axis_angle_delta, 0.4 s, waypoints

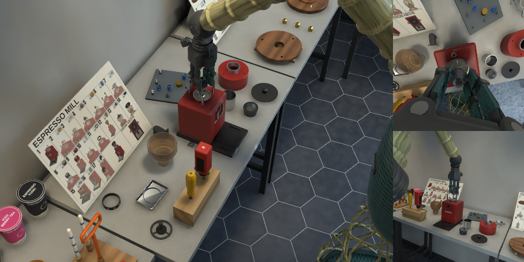R 744 -275 248, 1 -1 -100, -70 -71 0, 34. Base. Camera 485 972 1452, 14 -64 -75, -98 -21 0

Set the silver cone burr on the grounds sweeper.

position: -0.1 0.0 -0.9; gripper: 2.9
